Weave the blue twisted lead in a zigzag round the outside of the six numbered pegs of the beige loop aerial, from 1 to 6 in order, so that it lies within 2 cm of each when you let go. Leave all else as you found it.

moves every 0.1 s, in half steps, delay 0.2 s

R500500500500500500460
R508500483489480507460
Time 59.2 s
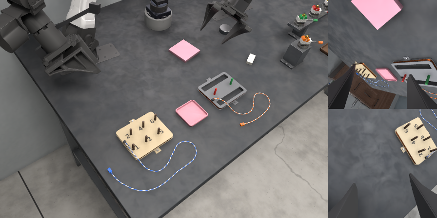C552 R464635387551583478527461412075 L546636425451576458587542475075

R518500460473448516462
R525498439461424523500
R526498429454418529500
R530500426452414529500
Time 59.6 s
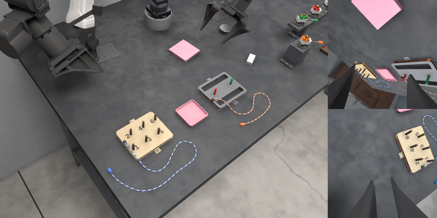C552 R467635381551584481553452430024 L546636425451576458587542475075

R529502430454414529500
R529506430454414529500
R529508430454414529500
R530510428451414528500
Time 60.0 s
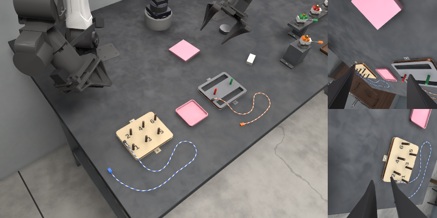C552 R474636368546587482587452488024 L546636425451576458587542475075

R532512425451414528500
R532514427453416527500
R534516425454414529500
R534518427451414528500
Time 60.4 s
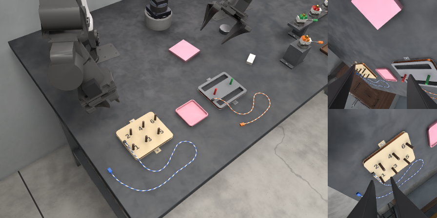C552 R480638355541589480582474551024 L546636425451576458587542475075

R534518427453416527500
R526512443464436522500
R515504465480466511500
hold
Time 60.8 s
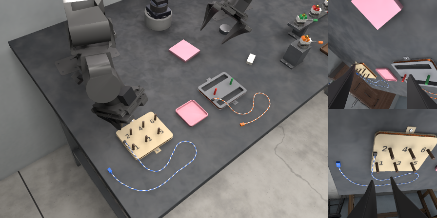C552 R486642343538589476544505589024 L546636425451576458587542475075

hold
R508500483496496501500
R532502466498486501500
R561504448500474500500
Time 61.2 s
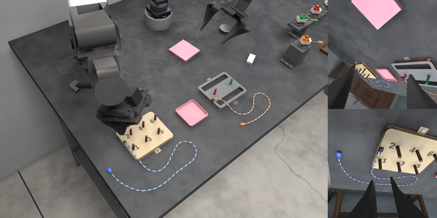C552 R487642342538589476540507591024 L546636425451576458587542475075

R582506436502462499500
R587514437504456499500
R577536448506458498500
R561558465508464500500
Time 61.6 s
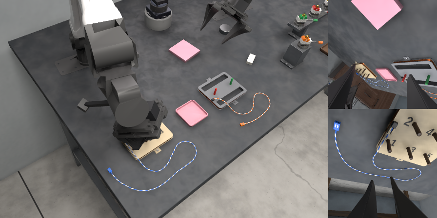C552 R500643330543589484519508598024 L546636425451576458587542475075

R538568486508478500500
R520564499
R509552504
R506550507
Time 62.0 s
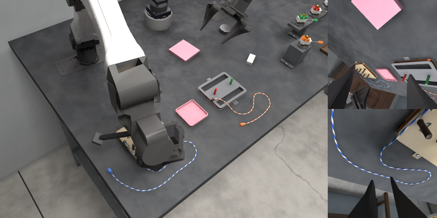C552 R507653325544589493505505600024 L546636425451576458587542475075

R505548509504496501500
R503542510
hold
hold
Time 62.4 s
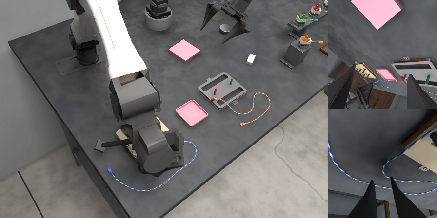C552 R508659325544589493504506600024 L546636425451576458587542475075

hold
R504516507502498499476
hold
hold
hold
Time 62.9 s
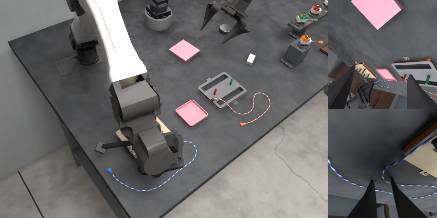C552 R508660326544589494504504600006 L546636425451576458587542475075

R502512501
R506492500494500502500
R512472499488504501500
R527464501484506502500
R538462502484504500500
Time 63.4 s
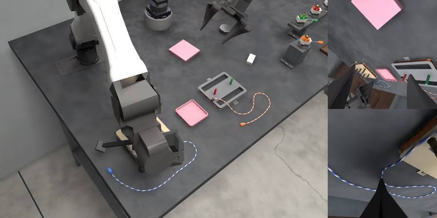C552 R508659326544590493505506600000 L546636425451576458587542475075

R531468500
hold
R522478490490498492500
hold
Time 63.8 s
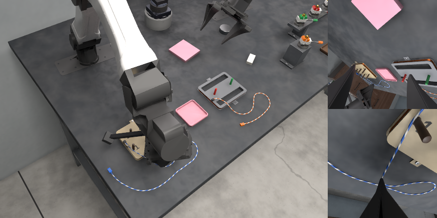C552 R511656328540591488508510599000 L546636425451576458587542475075

R523476494
R532480518486496493500
R540484547481492497500
R532476566478490502500
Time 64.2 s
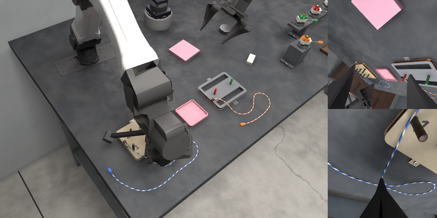C552 R512656329540591488508510599000 L546636425451576458587542475075

R514462569476492502500
R491448567478492502500
R470444564482490503500
R454458560486486504500
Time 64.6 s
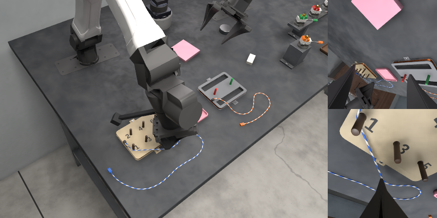C552 R513653343535591480501521598000 L546636425451576458587542475075

R439480560491484505500
R428500555496482507500
R420506542496482509500
R417510537501482518500
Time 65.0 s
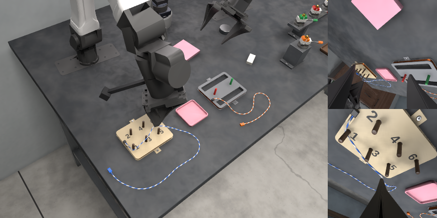C552 R502647353533591474493530595000 L546636425451576458587542475075

R409516533503486528500
R403530532511492534500
R398540529514502536500
R408558535515510533500
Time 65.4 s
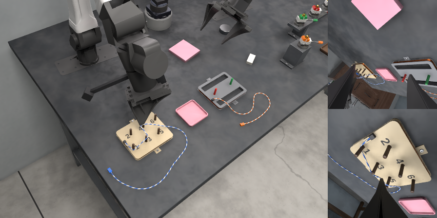C552 R495647350533589468477540589000 L546636425451576458587542475075

R416576541
R420576540
R422568540
R420560540
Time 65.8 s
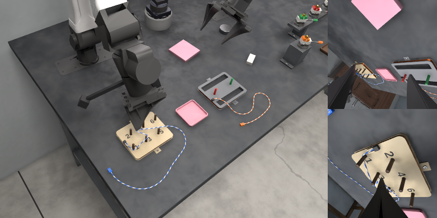C552 R493652349533588467473542587000 L546636425451576458587542475075

hold
hold
hold
R442534538524516527500
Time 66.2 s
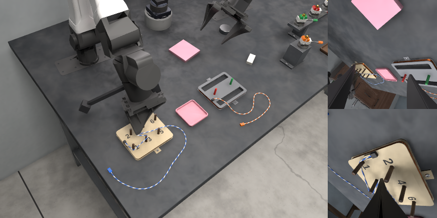C552 R493654348533588466474543586000 L546636425451576458587542475075

R465518530527516522500
R488498524526514514500
R510478516522512504500
R528462511518510497500
R544456509512508493500
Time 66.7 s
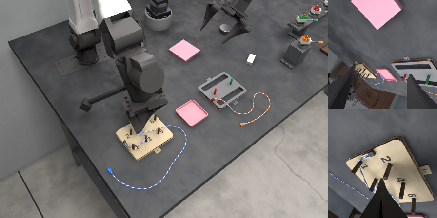C552 R495652349531591472477535591000 L546636425451576458587542475075

R552458509508504492500
R548470508504500493500
R531484506503500497500
R516494506
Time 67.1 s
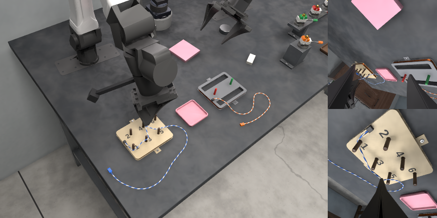C552 R502644350534591476483531594000 L546636425451576458587542475075

hold
hold
R493500527501494502500
R472504549500492506500
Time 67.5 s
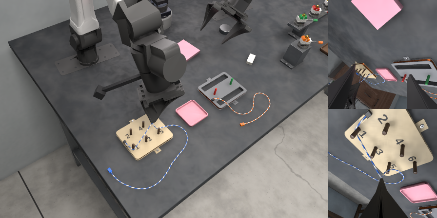C552 R504643351533591477483530594000 L546636425451576458587542475075

R446508552498492509500
R431508537499494511500
R431510521499496511500
R433516512501498512500
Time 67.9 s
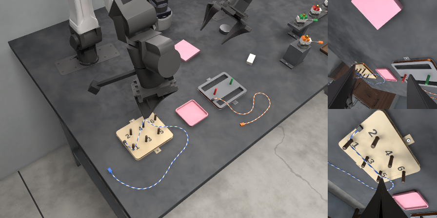C552 R496645356528593475479531593000 L546636425451576458587542475075

R438526506502498514500
R447538504504500514500
R467552507
R486562508
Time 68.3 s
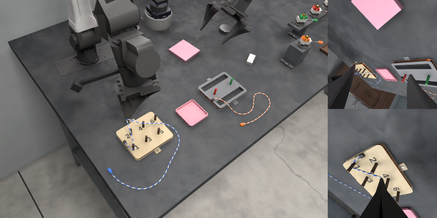C552 R485648355522594472475533591000 L546636425451576458587542475075

R492560508
R493544506503502505500
R495526503
hold
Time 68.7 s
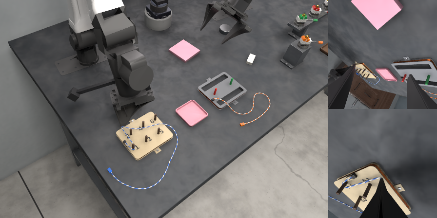C552 R484657355520594473475532591000 L546636425451576458587542475075

hold
R493520506503500503524
hold
hold
hold
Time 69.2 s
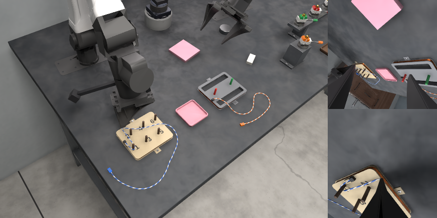C552 R483657355520594473475531592017 L546636425451576458587542475075

R498510501
R498490501502502501500
R498464501505506497500
R507434502510516485500
R517412502513526472500
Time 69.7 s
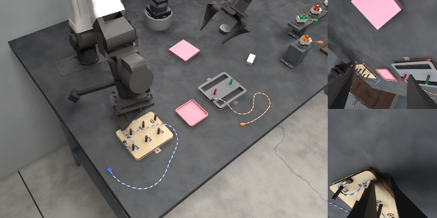C552 R483657356519595475475529592024 L546636425451576458587542475075

R529412509514530467500
R539428521516530469500
R541446530517526471500
R539456529514522475500
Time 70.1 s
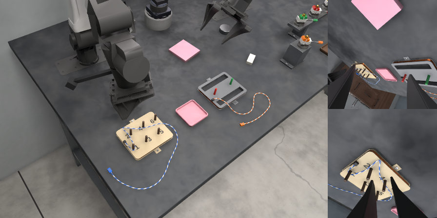C552 R486643358530593481495522597024 L546636425451576458587542475075

R530470519506512484500
R517480508
hold
hold
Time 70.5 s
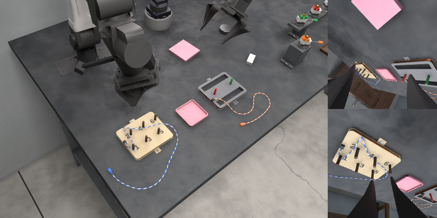C552 R492638362539591484509514599024 L546636425451576458587542475075

R537498492503512497500
R568508484508524500500
R591520478509534504500
R588530481510536506500
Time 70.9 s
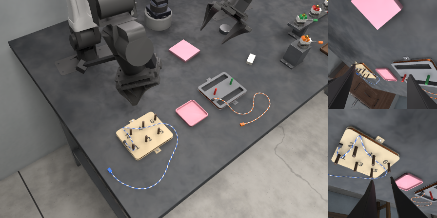C552 R495638362538591484514512598024 L546636425451576458587542475075

R574544484510534506500
R555554487508530506500
R529554494505518503500
R512550499501508502500
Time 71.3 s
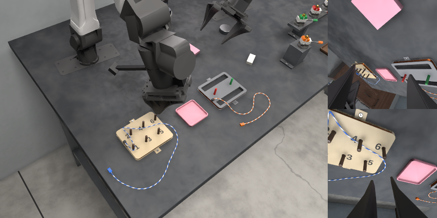C552 R510645359531593483536505593024 L546636425451576458587542475075

R502546501
R497546505
R495544505
R495536503
